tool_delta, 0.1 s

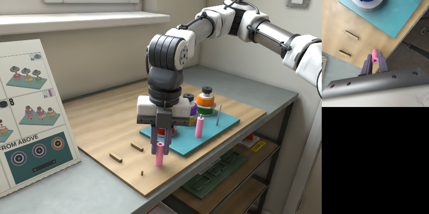R 23 348 535, 0 100 0, 100 0 3, 17. Base. Camera 404, 3 41 91, 100 -7 0

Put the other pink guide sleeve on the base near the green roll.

R500500490500500500483 B500500500
